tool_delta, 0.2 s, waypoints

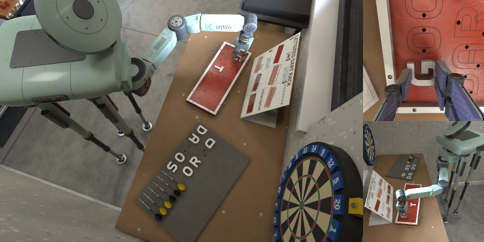R 316 1049 834, 0 100 0, -85 0 52, 34. Base. Camera 1096, -3 93 37, 100 3 0

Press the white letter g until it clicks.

R513498479500501500521 B500500500
